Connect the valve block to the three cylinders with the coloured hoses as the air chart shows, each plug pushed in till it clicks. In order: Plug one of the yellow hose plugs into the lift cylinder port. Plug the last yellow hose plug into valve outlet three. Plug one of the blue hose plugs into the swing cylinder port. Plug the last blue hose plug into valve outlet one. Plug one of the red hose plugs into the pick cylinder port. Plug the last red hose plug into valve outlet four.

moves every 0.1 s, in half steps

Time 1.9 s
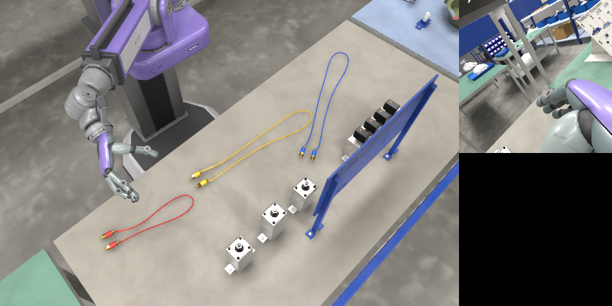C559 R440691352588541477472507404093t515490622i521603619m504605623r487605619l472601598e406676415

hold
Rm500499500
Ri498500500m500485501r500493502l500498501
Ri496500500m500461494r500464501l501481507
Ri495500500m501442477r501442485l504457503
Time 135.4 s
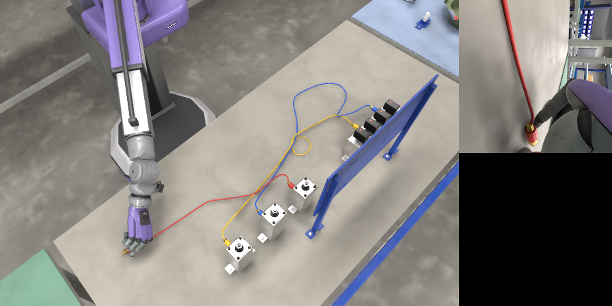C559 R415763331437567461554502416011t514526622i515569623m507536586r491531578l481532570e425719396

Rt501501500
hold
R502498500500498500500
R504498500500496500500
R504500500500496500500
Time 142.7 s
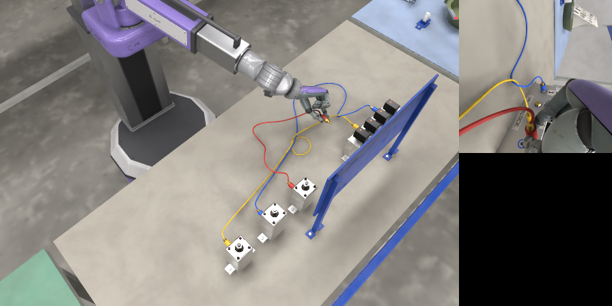C559 R563743430546566440578502562000t514541621i517565623m507532570r492528564l483531556e500702455

R574508490502478500500
R553508473502486498500t505521490
R527506476
Rt505520490
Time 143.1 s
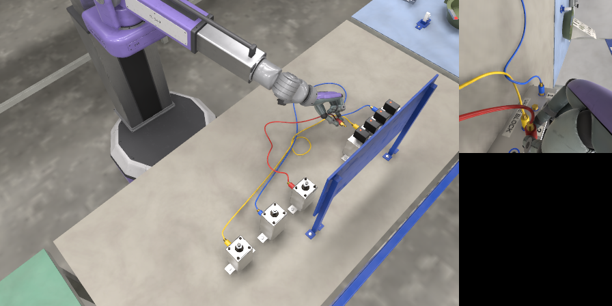C559 R576745427552566446571502570000t515541621i517565623m507532570r492528564l483531556e511704447

R498498500500498500500t503513494i501485496
Rt502508497i500491498
hold
Rt502509497
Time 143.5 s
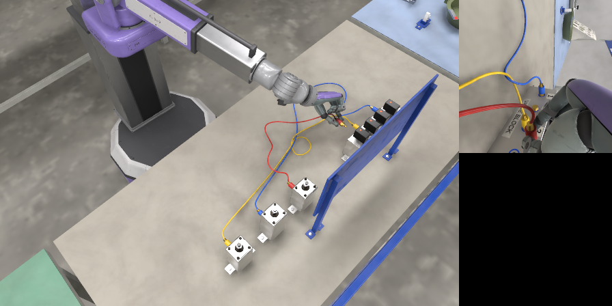C559 R575745427552566446571502571000t516540622i516565623m507532570r492528564l483531556e511704447

hold
R500506496500502500500
R507528482500506500500
R516544471502508500500
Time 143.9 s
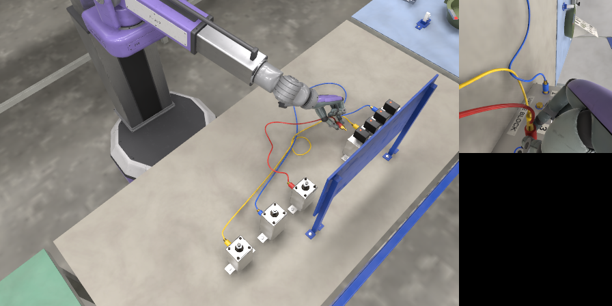C559 R577749425551566445572502569000t516540622i516565623m507532570r492528564l483531556e512706446

R520538469502506500500
R519520473500504500500t501512496i502489498
R511506481t501513495i502488497
R505500490t500509496i501490498
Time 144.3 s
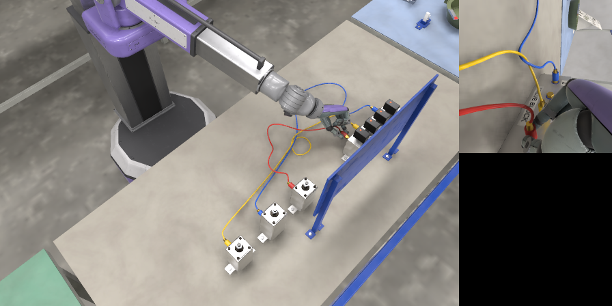C559 R580753420549567444574502567000t516540622i516565623m507532570r492528564l483531556e516711442

hold
R500496496t501510496i501488498
Rt501513495i502485497
Rt501515494i502483496
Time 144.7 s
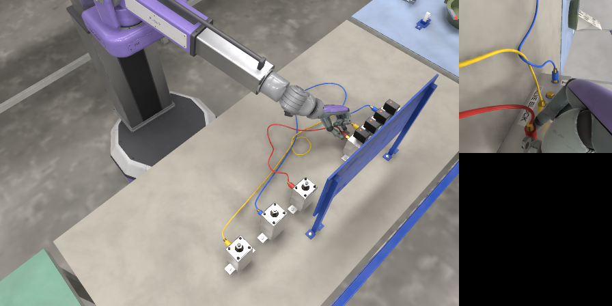C559 R581753420549567444574502567000t516540622i516564623m507532569r492528564l483531556e517711442

R500498496t502519492i503481495
Rt502521490i503480494
Rt503522489i504478493
R500498496
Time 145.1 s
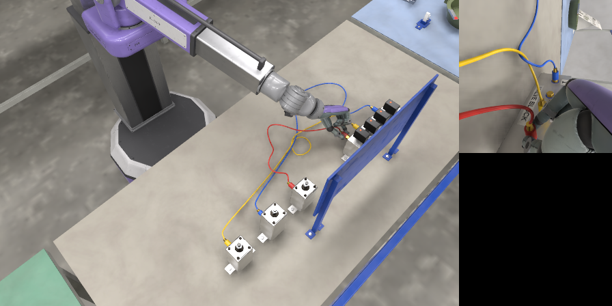C559 R581753420549567444574502567000t516541621i517564623m507532569r492528564l483531556e517711441

R502498494t502522490
Rt502521490i501477493
R502498494
R504498494
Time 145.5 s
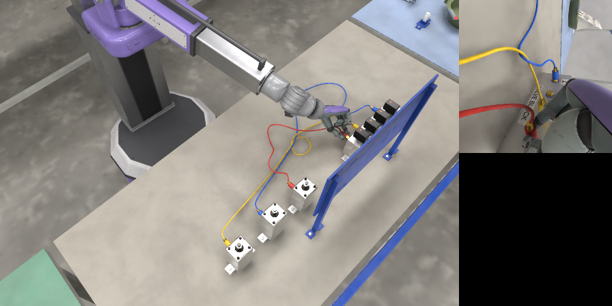C559 R581753419549567444574502567000t515541621i516565623m507532569r492528564l483531556e517711441

R506498492
R504496492
hold
R502498492
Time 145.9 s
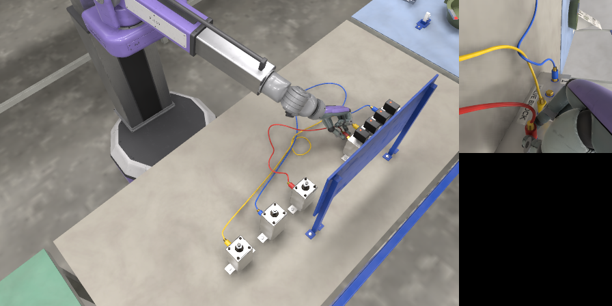C559 R581753419549567444574502568000t516541621i515564623m507532569r492528564l483531556e518711441

hold
hold
R502500492t502524487i505472490m500500501
Rt503531483i506466486
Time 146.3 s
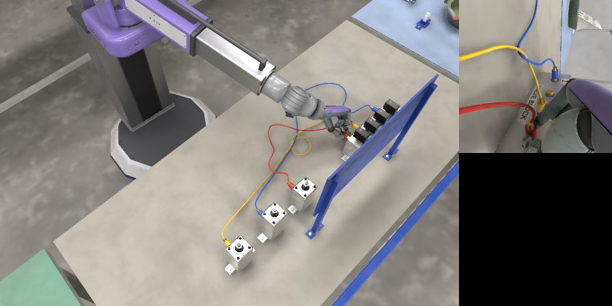C559 R581753419550567444574502568000t516541621i515564623m507532570r492528564l483531556e518711440

R503500490500500500500t504531482i507464485
R503500488
R503500486500498500500t503532481
R505500484
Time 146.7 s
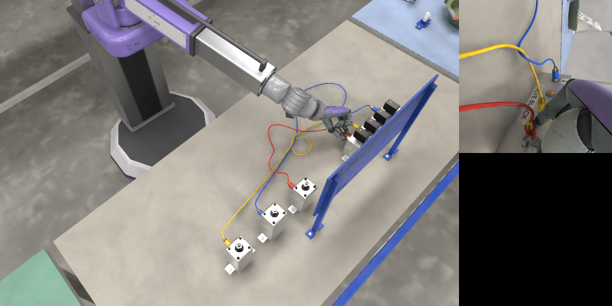C559 R582753419550567446573502569000t516541621i516564623m507532570r492528564l483531556e518711439

R507500482498498498500
R507500480498498498500t504533480i506465485m500500499
R509500479500498498500
R507500482500498500500
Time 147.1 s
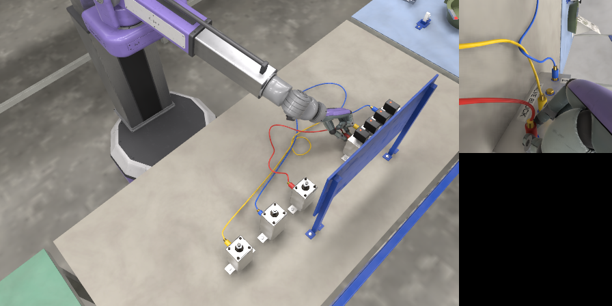C559 R582753417552567447571501571000t517543621i516566623m507532570r492528564l483531556e519712437

R505500484
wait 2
R501502490t501516492i502480495
R498502492t500499500i500499500r500500499l500500499
R496500496i500501500r500500499l500500499
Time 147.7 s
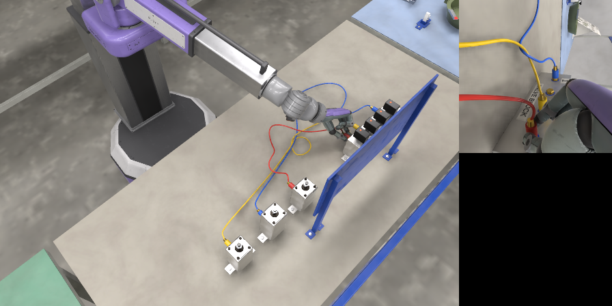C559 R582753417552567447571502571000t517544620i516568623m507532570r492528564l483531556e518712437

R496500498r499500500l500500501
R494500502t500498500i500499500r500500501l500500501
R492496504i500499500
R485480513t500494501i500502500m500500501
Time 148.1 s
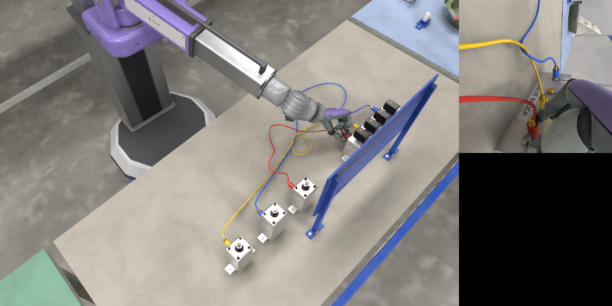C559 R581753417552567446571502570000t517542620i516571623m507532570r492528564l483531556e518712437

R475462523t499486501i500507499m500500503r500501505l500500505
R462444538t499481501i500512499m500502511r499501506l500500509
R455436549t499482501i499511500m500501508r499503507l500501510
R447436555t499488501i499506500m500502511r499502508l500500505
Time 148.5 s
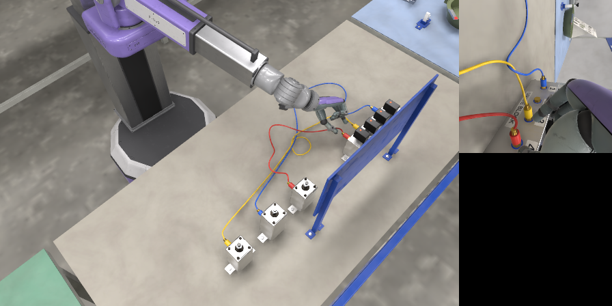C559 R576746422552567446571502570014t516527621i516579623m507533576r492529570l482531562e511703444

R445442557i499500500m500503508r499501506l500501502
R443444559i500497500m500503507r500500504l500501502
R445446557i500497500l500501505
R449450551t500499500i500497500r500501501
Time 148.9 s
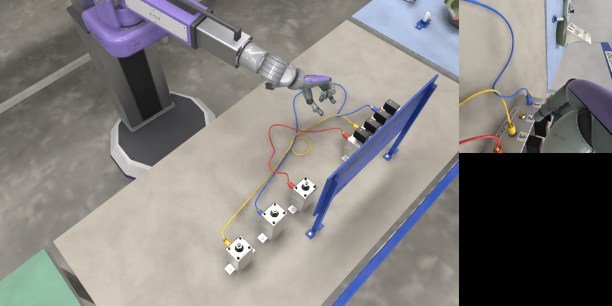C559 R564733436552567446571502570025t515518622i515581623m507536586r491531577l482532567e500694456

R458462542i500497500
R475476525
R490490509
hold
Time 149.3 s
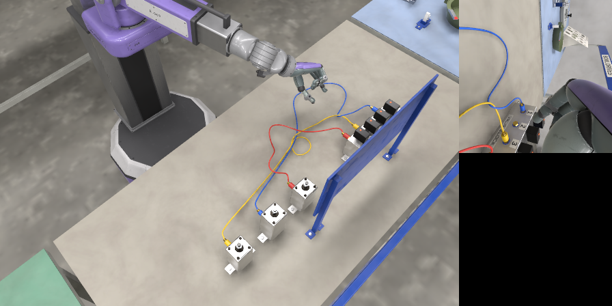C559 R559728441552567446571502570025t515517622i515578623m507536586r491532578l482532570e494689461

hold
hold
hold
hold
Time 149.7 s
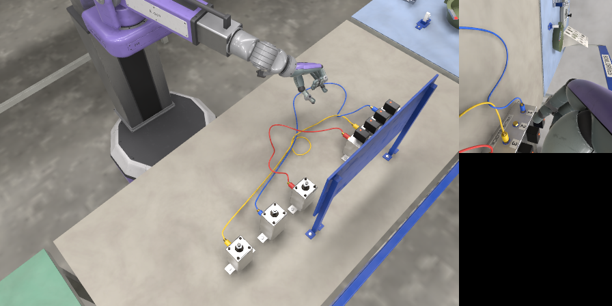C559 R559728441552567446571502570025t515517622i515578623m507536586r491532578l482532570e494689461

hold
hold
hold
hold
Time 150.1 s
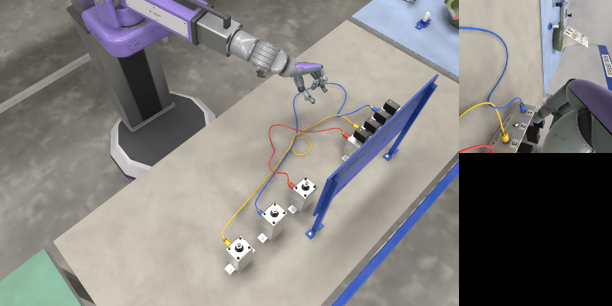C559 R559728441552567446571502570025t515517622i515578623m507536586r491532578l482532570e494689461

done
